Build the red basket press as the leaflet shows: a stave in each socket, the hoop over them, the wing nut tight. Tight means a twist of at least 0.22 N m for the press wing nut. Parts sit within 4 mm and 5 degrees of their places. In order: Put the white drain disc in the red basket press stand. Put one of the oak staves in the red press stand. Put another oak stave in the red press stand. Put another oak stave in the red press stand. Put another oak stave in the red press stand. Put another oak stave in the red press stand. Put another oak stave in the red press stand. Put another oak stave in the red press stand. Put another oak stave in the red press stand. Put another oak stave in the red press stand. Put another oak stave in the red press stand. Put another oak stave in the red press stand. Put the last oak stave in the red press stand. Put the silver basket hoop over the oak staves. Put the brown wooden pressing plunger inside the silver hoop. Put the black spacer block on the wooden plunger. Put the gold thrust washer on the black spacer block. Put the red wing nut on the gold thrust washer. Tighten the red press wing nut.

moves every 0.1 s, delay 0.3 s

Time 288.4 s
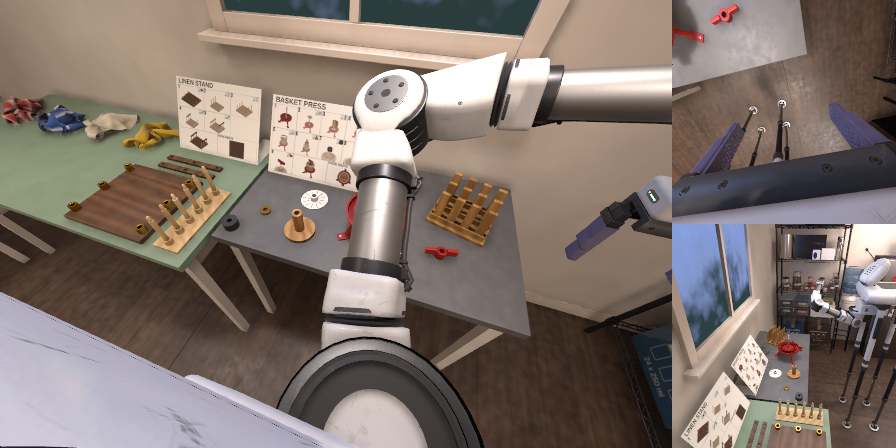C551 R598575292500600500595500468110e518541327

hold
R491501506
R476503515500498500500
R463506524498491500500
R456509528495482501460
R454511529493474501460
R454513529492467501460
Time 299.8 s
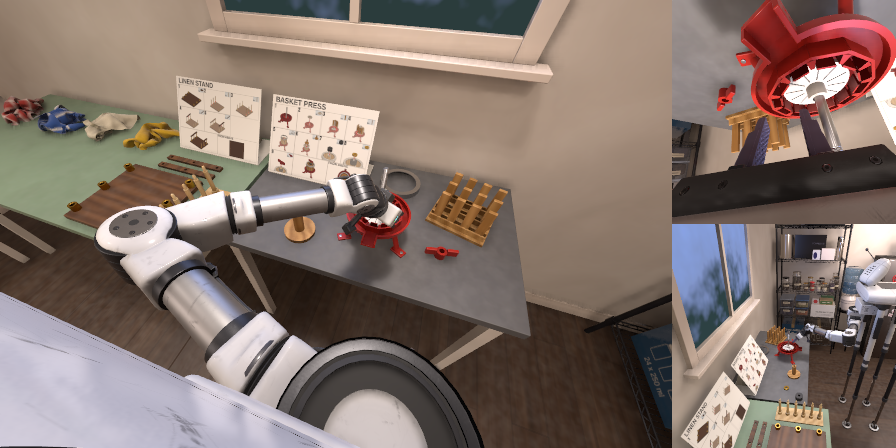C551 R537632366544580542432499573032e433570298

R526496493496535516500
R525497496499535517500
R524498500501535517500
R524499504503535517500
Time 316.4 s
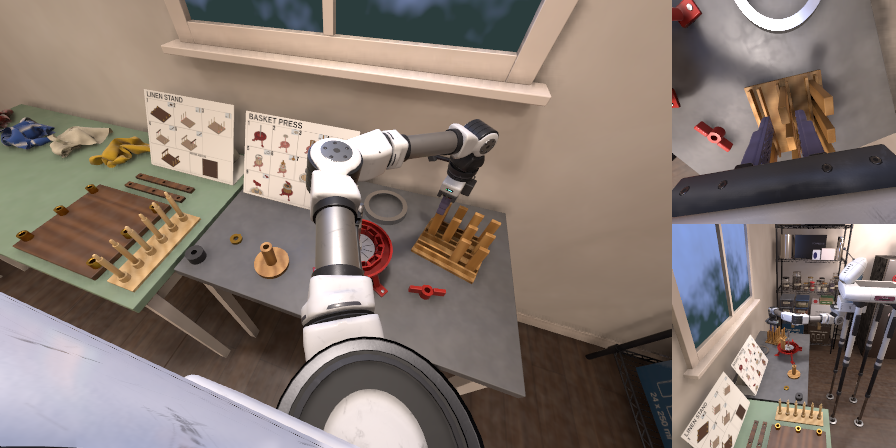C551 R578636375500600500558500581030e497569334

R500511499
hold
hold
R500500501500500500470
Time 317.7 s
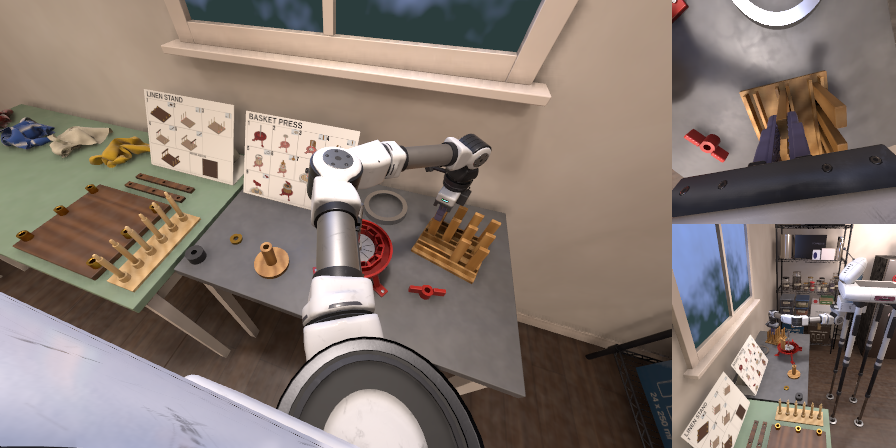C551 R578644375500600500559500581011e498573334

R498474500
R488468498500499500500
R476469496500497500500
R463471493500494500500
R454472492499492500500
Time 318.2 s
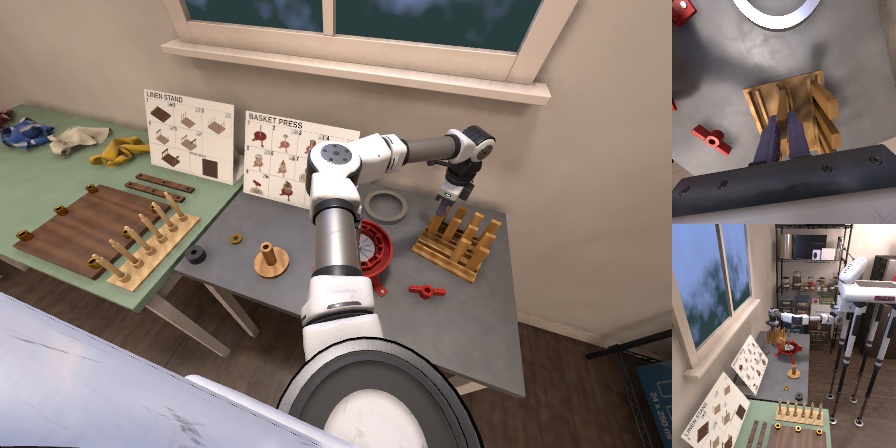C551 R577637375500600500559500581011e497570334

R449474491499491500500
R448475491499491500500
R447477491499491500500
R446478490499491500500
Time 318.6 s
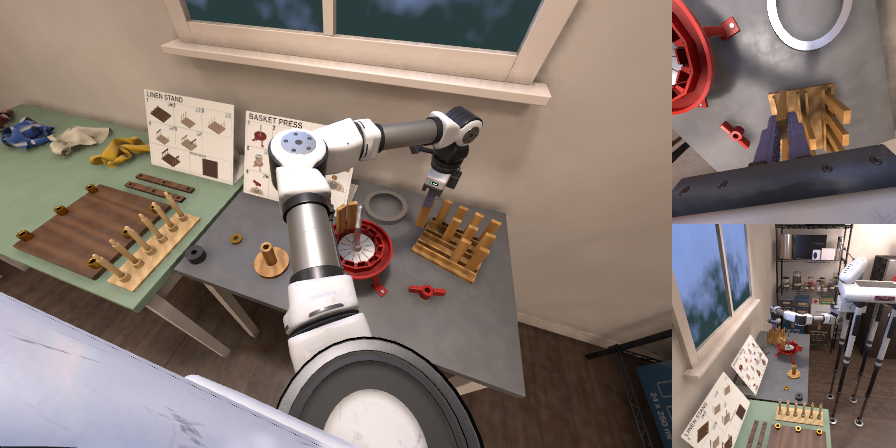C551 R559624371500600501550499586011e478561329

R445480490500491500500
R446482491500492501500
R449487492499493501500
R455494492499495500500
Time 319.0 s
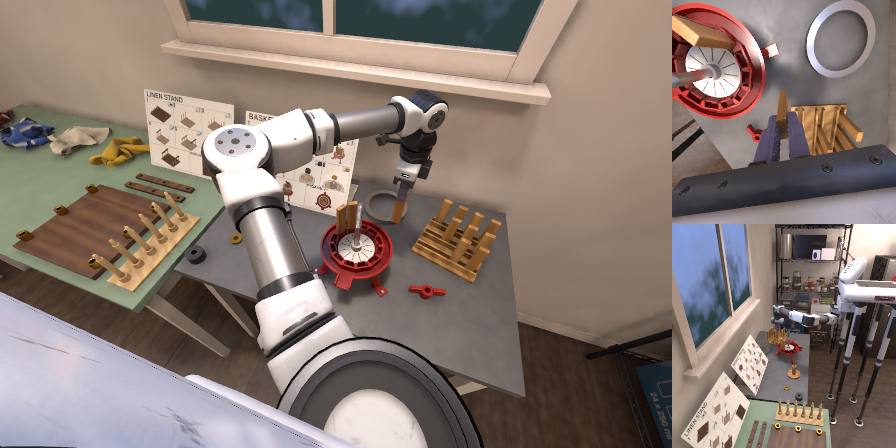C551 R540615368500600500540499591011e464556322

R470505495
R486513497500499500500
R496512499
hold
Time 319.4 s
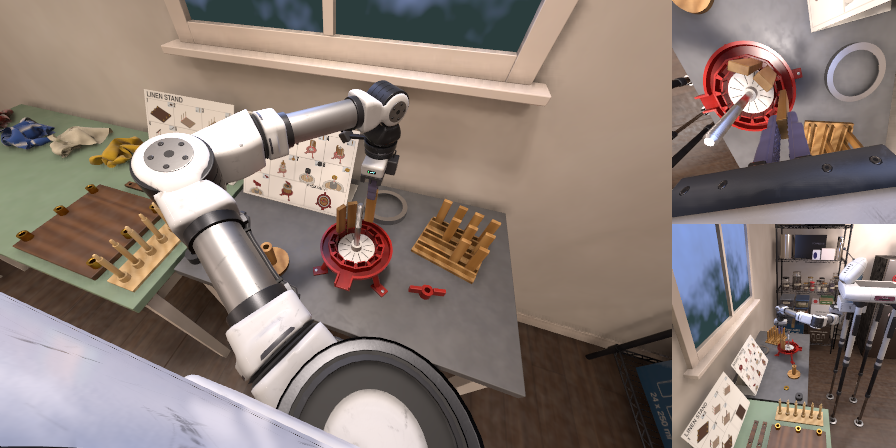C551 R520611364500600500532500595011e449553311

hold
R500500500
R500501500
R500505500
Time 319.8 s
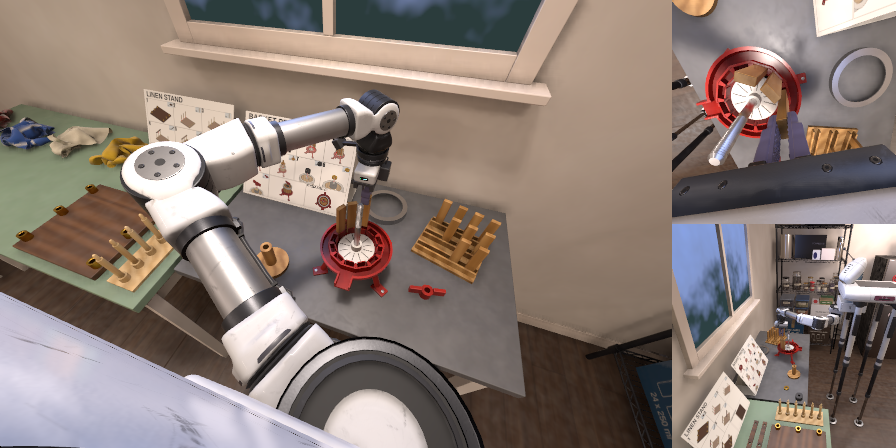C551 R518615364500600500532500595011e446555309

R500509500
R500512500
R500513500
R500513500
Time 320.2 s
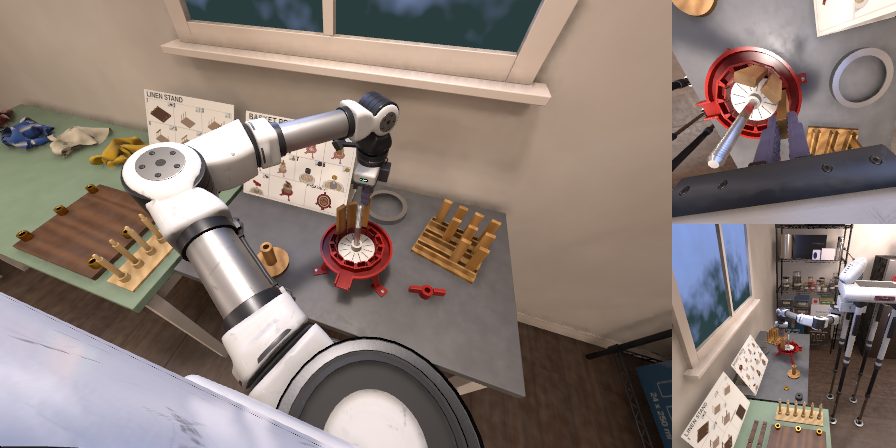C551 R518616364500600500532500595011e446555309

R500513500500500500515
R500509500
hold
hold
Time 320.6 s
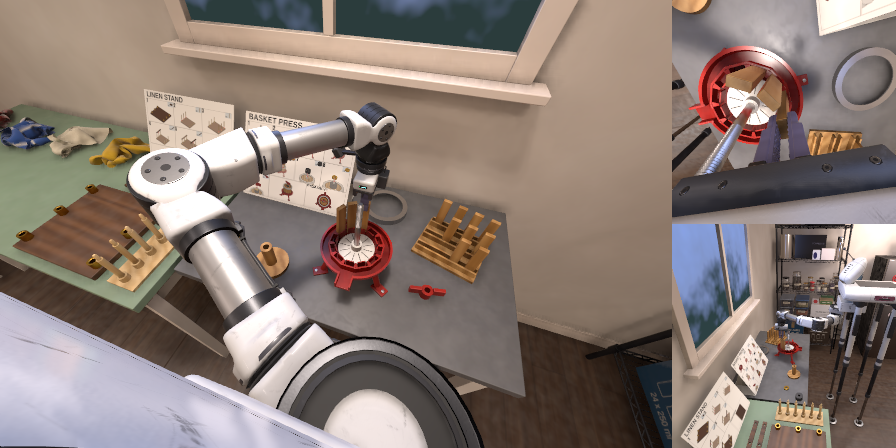C551 R518621364500600500532500595011e445558309

hold
hold
R500498500
R500489500
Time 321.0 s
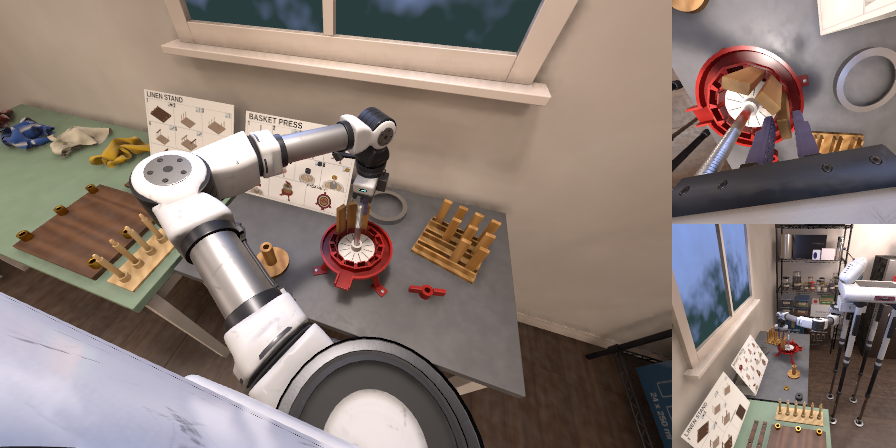C551 R518623364500600500532500595026e445559310

R502479500
R509479498
R520487495500501500504
R534496493500503500500
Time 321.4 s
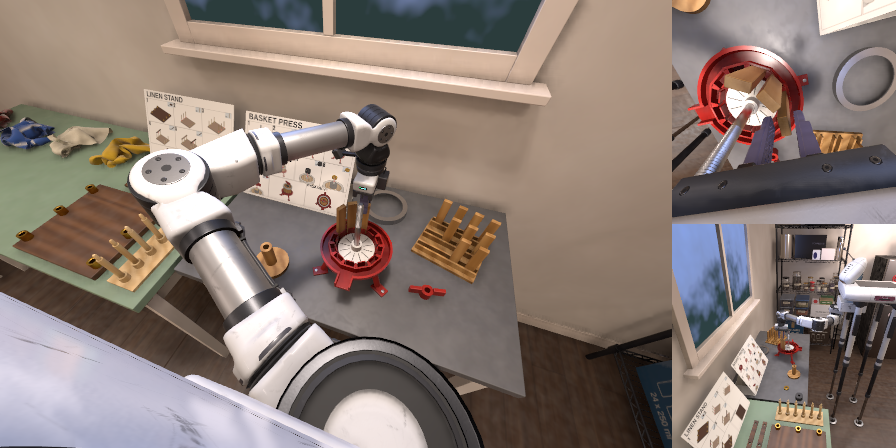C551 R518620364500600500532500595026e445558309

R545502491500505500500
R550507489500507500500
R551509488500507500500
R551510488500507500500
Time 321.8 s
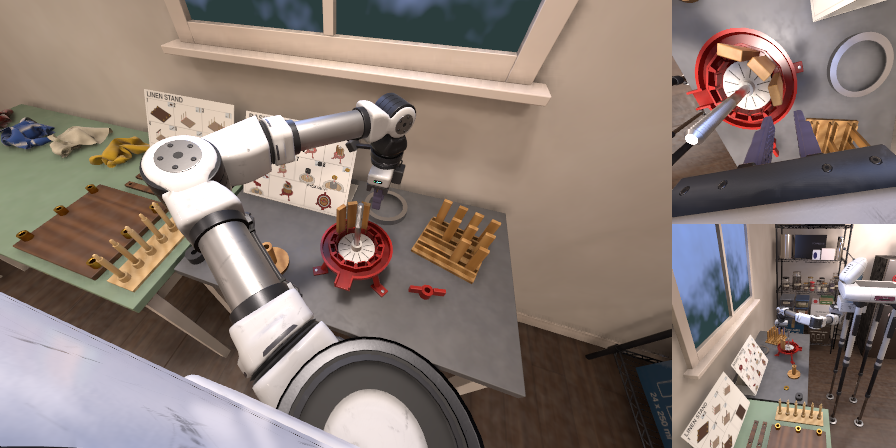C551 R531616361500600500535500594030e453555315

R551511489500507500500
R551513489500507500500
R551514488500507500500
R550515489500507500500
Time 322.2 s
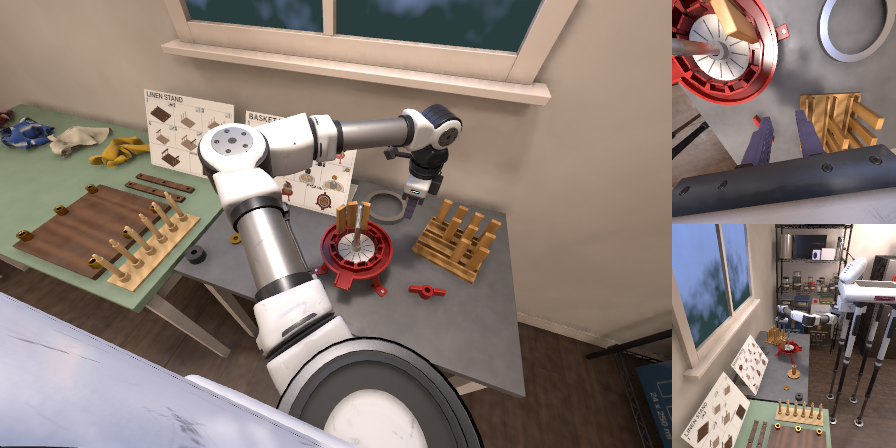C551 R552620357500600500545500589030e467556324

R549516489500507499500
R548518489500507499500
R546520490500506500500
R537519492500504500500
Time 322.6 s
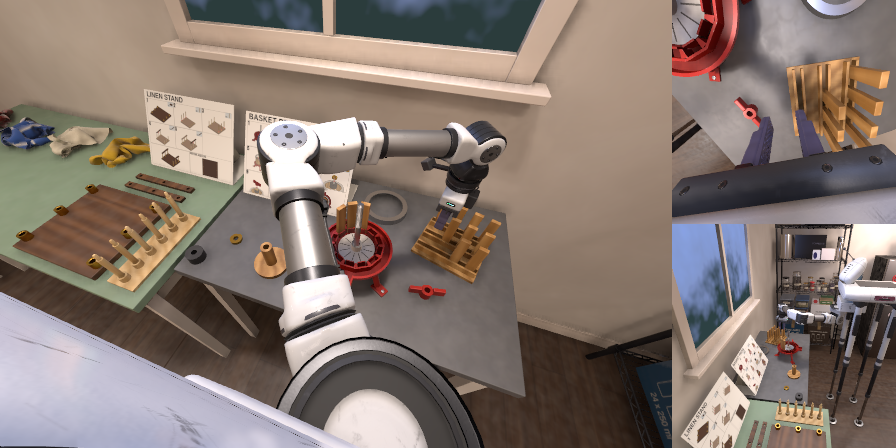C551 R570625353499600500552500585030e480559329

R525517494
R512511497
hold
hold
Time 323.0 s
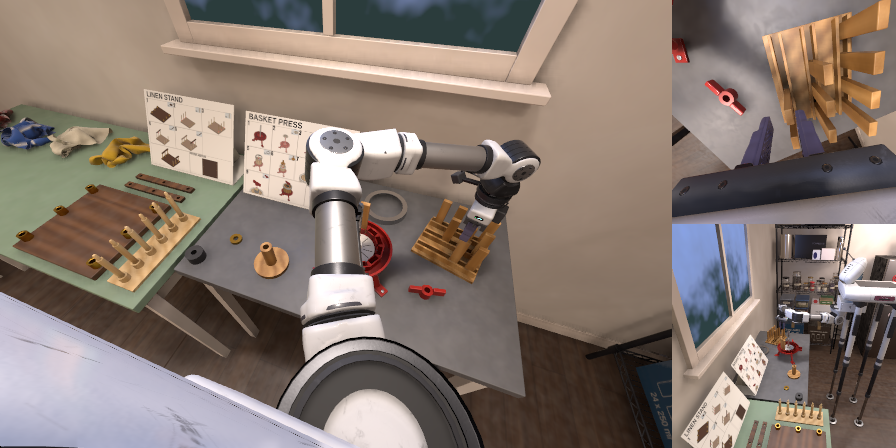C551 R587633349499600499558501581030e497564333

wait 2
R500509500
R500519500
R500523500
R500518500
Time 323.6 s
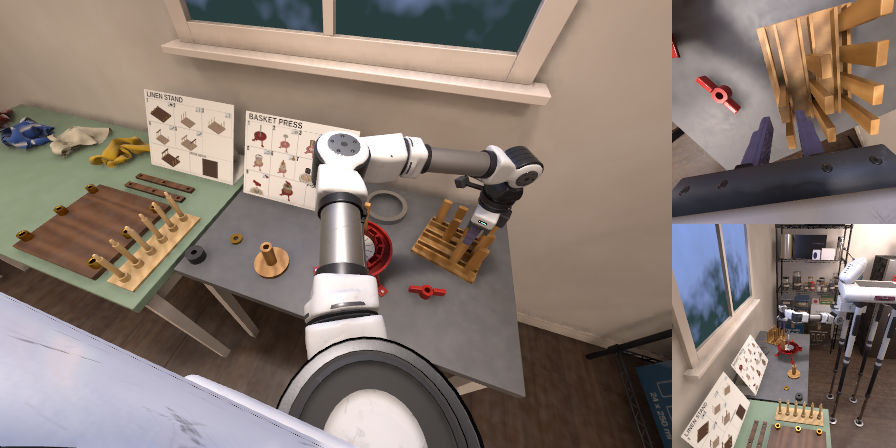C551 R589635349500600500558500581030e500565334

R500511500
hold
hold
R500499500501500500470
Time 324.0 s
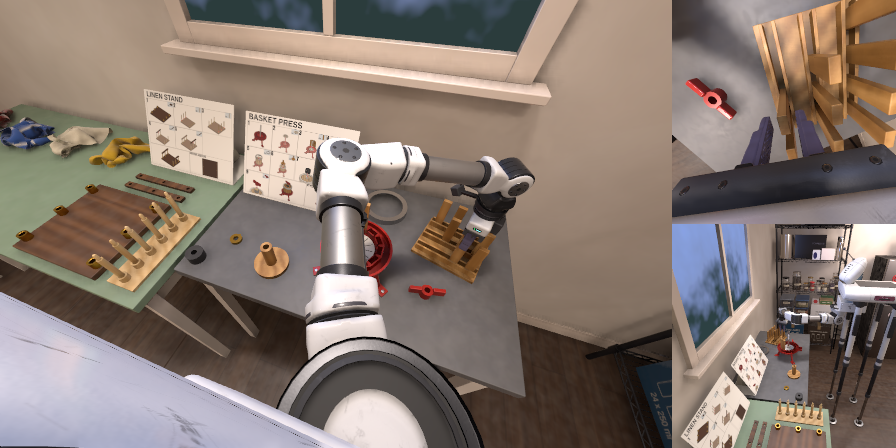C551 R589643349500600500558501581030e501569334

hold
hold
hold
hold
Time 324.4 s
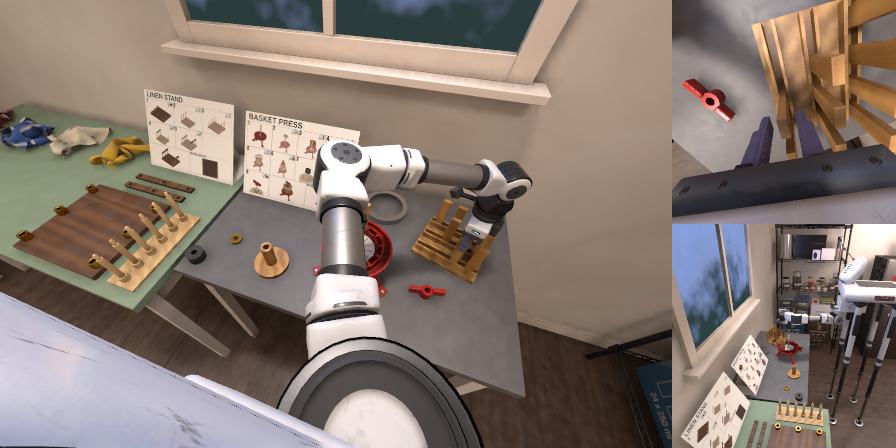C551 R589644349500600500558500581030e501569334

hold
R500498500
R500487500
R499476501
R491471502500501500500e488488498
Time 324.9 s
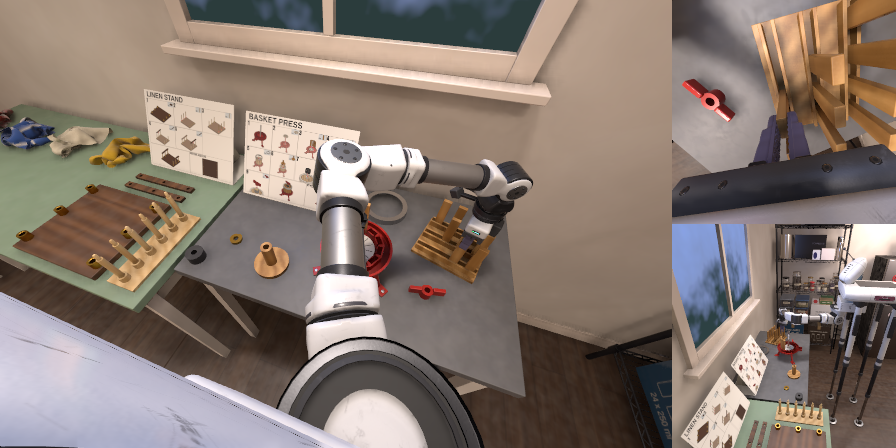C551 R589644349500600500558500581011e501569334

R481473503500502500500
R469474505499503500500
R459474507499504500500
R453475508500505500500
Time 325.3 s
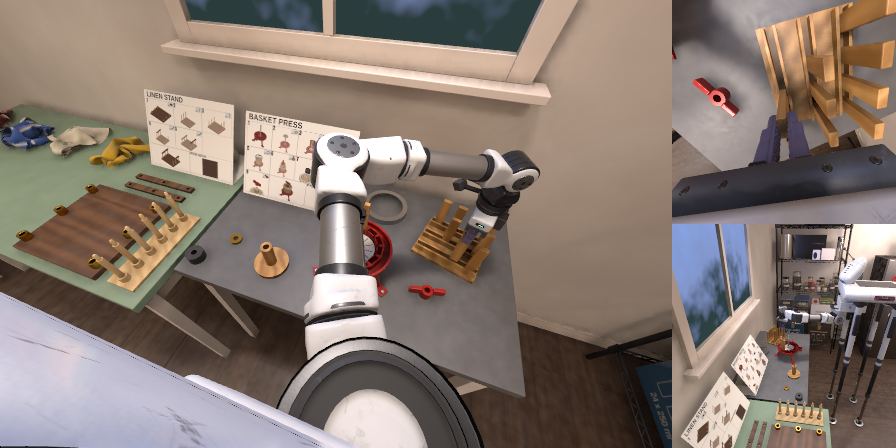C551 R587636349500600501559500581011e499566334

R452477508500506500500
R452479509500506501500
R451481509499505501500
R451481509499505500500
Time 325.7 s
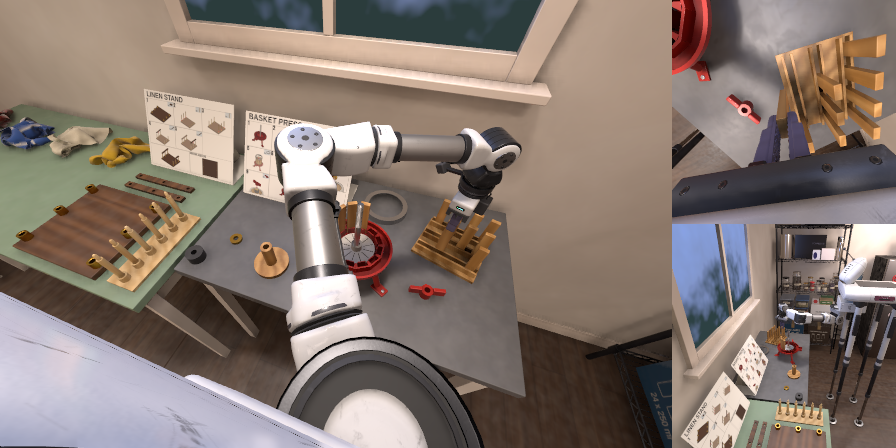C551 R572625351500600500563499578011e484560331

R450482508500506500500
R450484508500506500500
R450487509500505501500
R454491509500504501500
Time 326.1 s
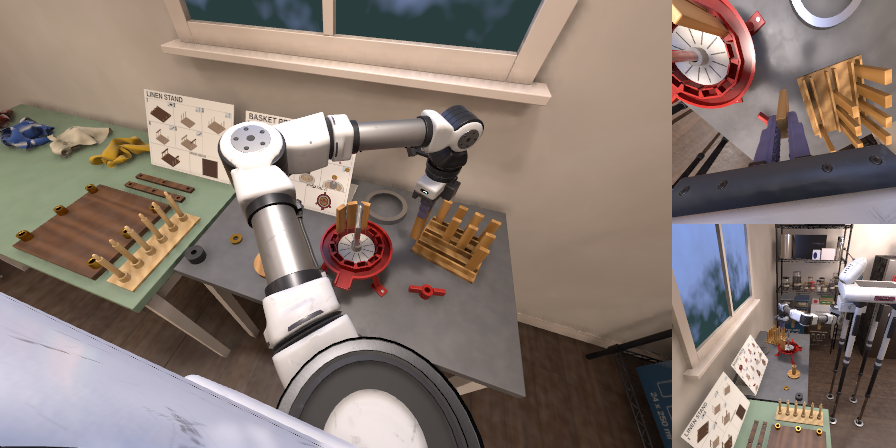C551 R549616355501600500570500572011e463556321

R462497507
R475506504500501500500
R488513502
R497512501
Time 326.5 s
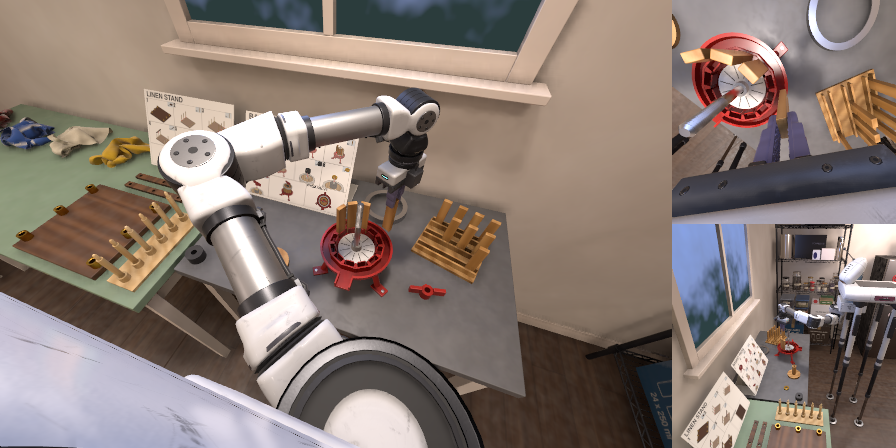C551 R530611358500600501575500567011e450555313

R500505500
hold
hold
R500505500
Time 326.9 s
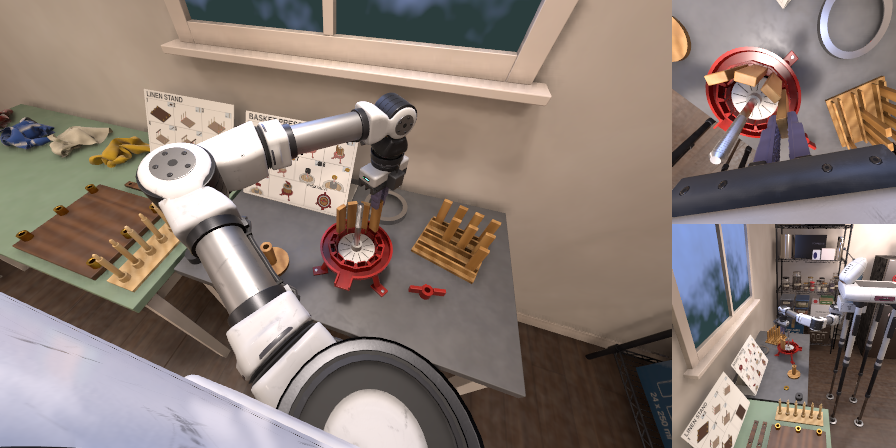C551 R525615359500600500575500566011e448557311

R500510499
R500512499
R500512500
R500513500
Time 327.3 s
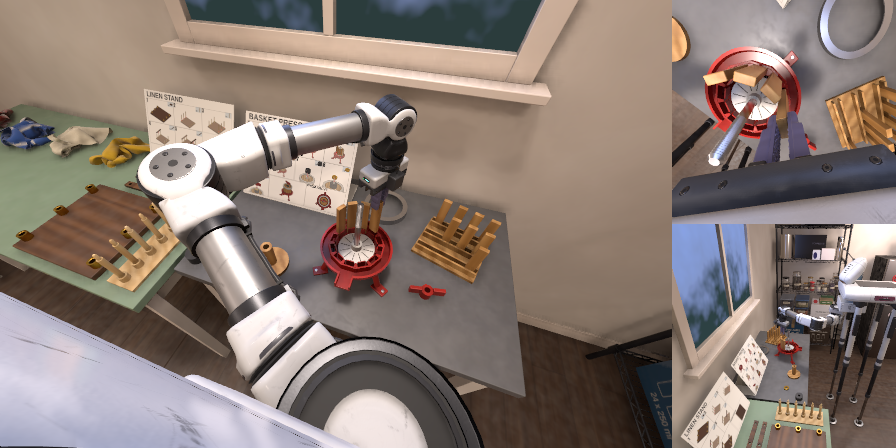C551 R525616359500600500575500566011e448558311

R500514500500500500515
R500509500
hold
hold
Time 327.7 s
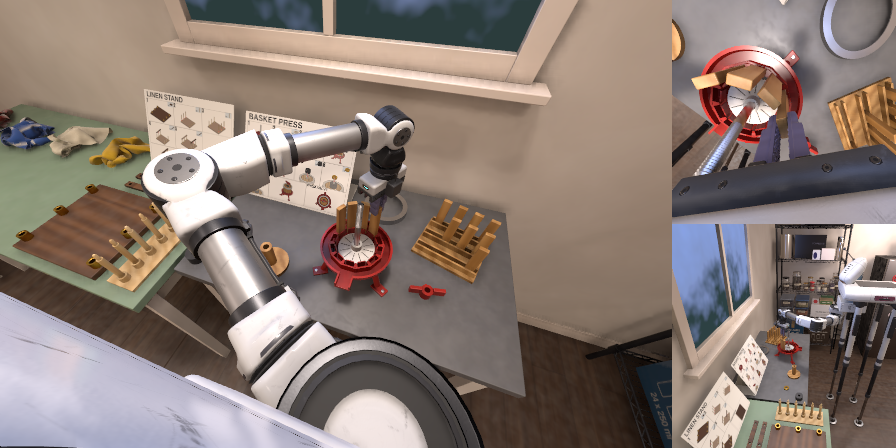C551 R525621359500600500575500566011e448560312

R500498500
R500486500
R503474501
R516473503500499500500
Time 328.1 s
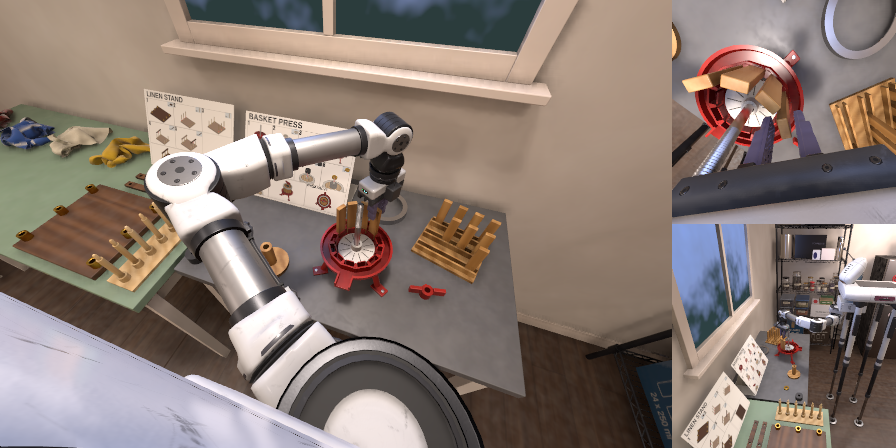C551 R525623359500600501575500566026e447561312

R530482504499497500504
R543495506499496500500
R549504507500495500500
R552510507500495500500
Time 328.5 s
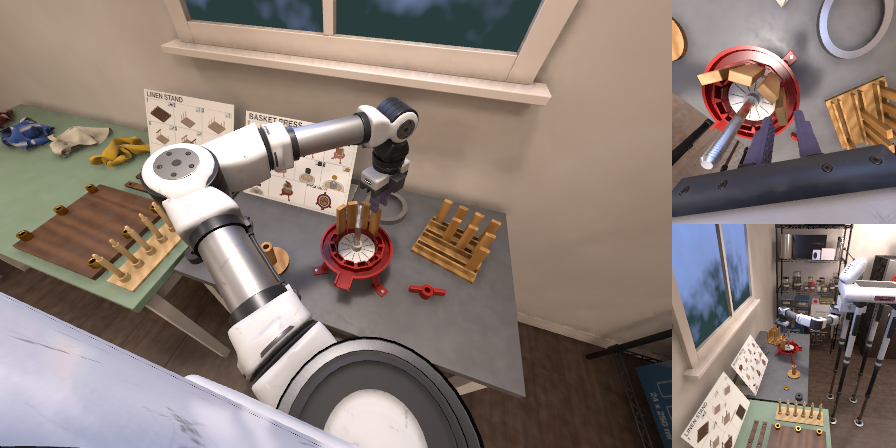C551 R529614360500600500574500567026e453556315

R552513507501494500500
R551516507501494500500
R550517507501494500500
R549519507500495500500
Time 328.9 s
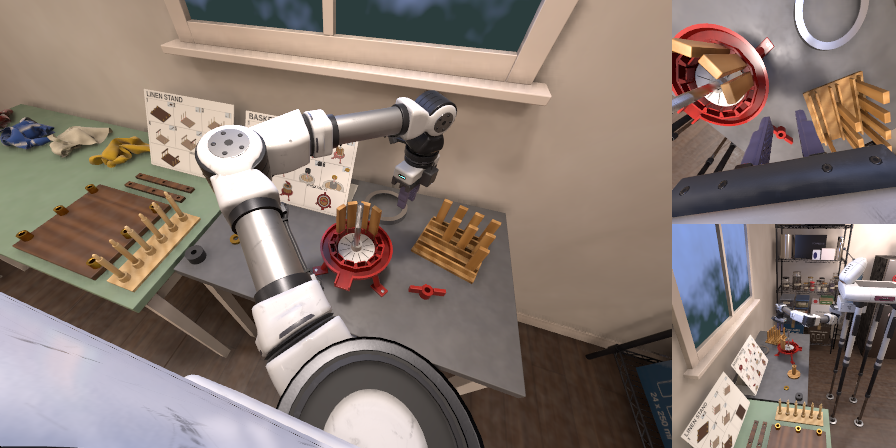C551 R546615362500600500570500571030e465556323

R549521507500495500500
R547523506500495499500
R544524506501495499500
R534524505
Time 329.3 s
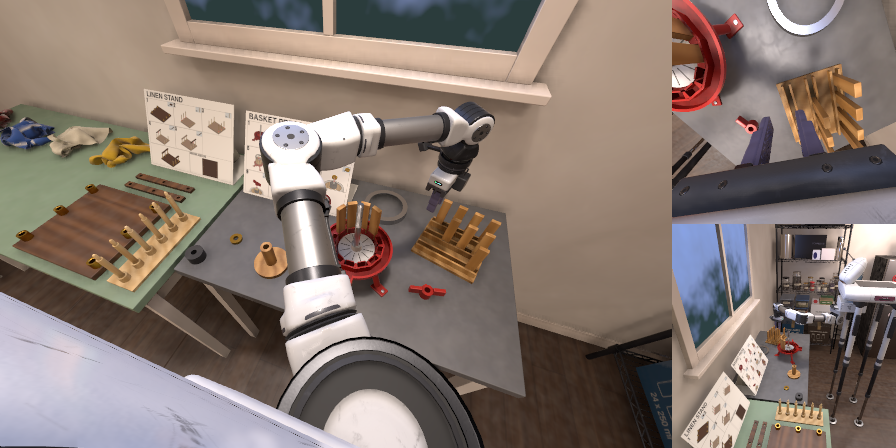C551 R567622365499600500564501577030e484560331

R524521503501498500500
R511513502
R504504501
hold
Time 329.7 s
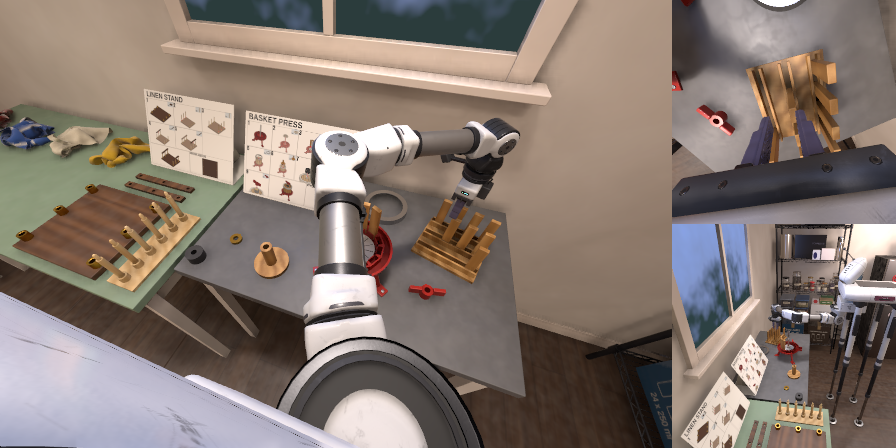C551 R586633368500600500559500581030e503567334

hold
hold
R500509500500501500500
R499519499
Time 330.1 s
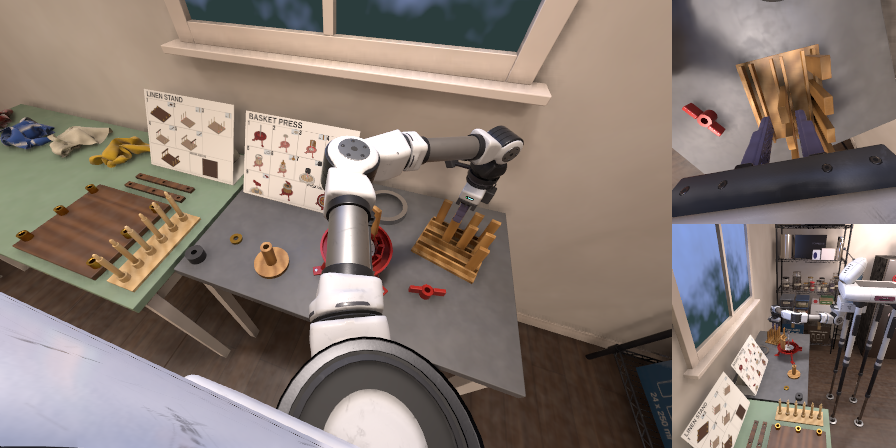C551 R588635368500600500558500582030e504568334

R500523499500501500500
R500519499500501500470
R500510500
hold
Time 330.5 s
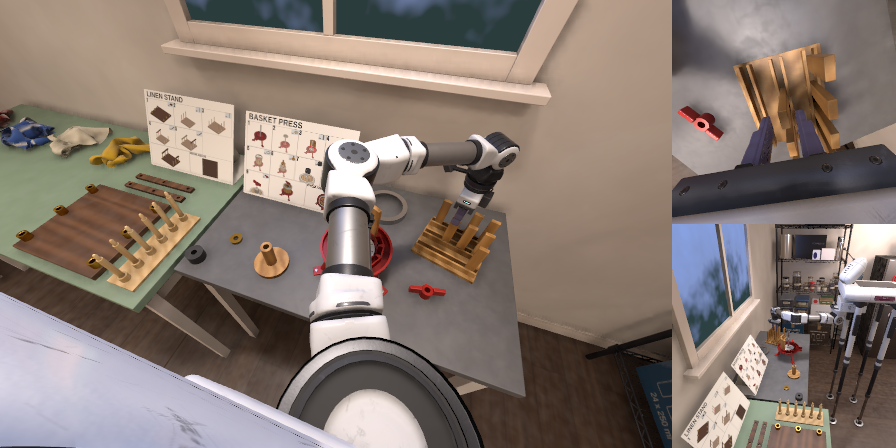C551 R587640368500600500559500581030e504569334

R500500500
hold
hold
R500498500
